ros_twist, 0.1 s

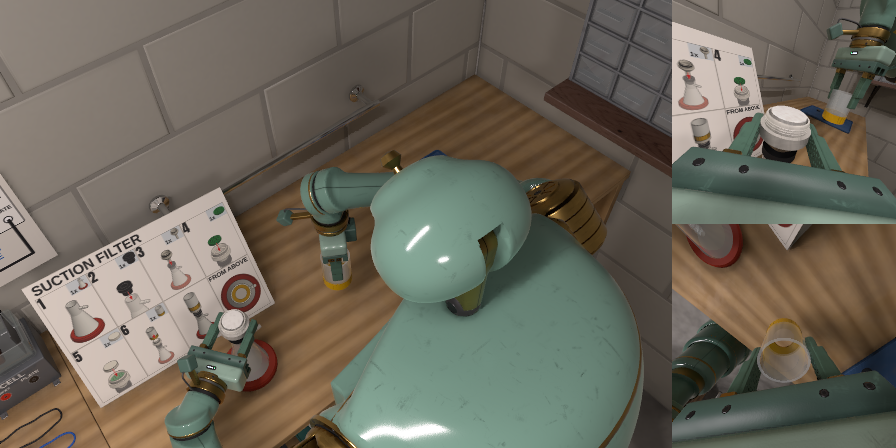R 404 -150 195, 0 -1 -100, 75 -66 1, 58. L 465 67 169, 44 -90 1, -90 -44 0, 57. Camera -132 327 1187, 47 -43 -77, -73 -68 -7

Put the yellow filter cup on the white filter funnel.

right_twist: {linear: {x: 0.044, y: 0.190, z: 0.117}, angular: {x: 0.01, y: -0.07, z: 0.26}}
right_gripper: {position: 0.054}
left_twist: {linear: {x: 0.000, y: 0.000, z: 0.000}, angular: {x: 0.00, y: 0.00, z: 0.00}}
left_gripper: {position: 0.047}
